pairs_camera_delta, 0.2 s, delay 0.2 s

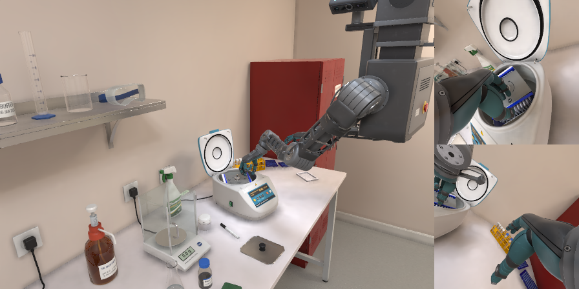R 444 28 1672, -28 83 49, -77 -50 40, 96, tips 15 -12 123, 24 106 124, 6 106 125, -10 40 66. L 171 154 1559, 1 95 31, 100 -3 6, 28, tips 15 -26 125, 24 -69 125, 6 -69 125, -10 -40 66. Base. Camera 798, -3 -95 -31

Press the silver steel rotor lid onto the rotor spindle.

R: position x=+0 y=+0 z=+0 thumb thumb_x=+0 thumb_y=-1 thumb_z=+0 index index_x=+0 index_y=-1 index_z=+0 middle middle_x=+0 middle_y=+0 middle_z=+0 ring ring_x=+0 ring_y=+0 ring_z=+0 | L: position x=+3 y=-21 z=-47 rotation rx=-0.4 ry=+5.3 rz=+3.0 grip=-1 thumb thumb_x=+0 thumb_y=+0 thumb_z=+0 index index_x=+0 index_y=+1 index_z=+0 middle middle_x=+0 middle_y=+0 middle_z=+0 ring ring_x=+0 ring_y=+0 ring_z=+0 | base forward=+0 left=+0 turn_left=+0.0
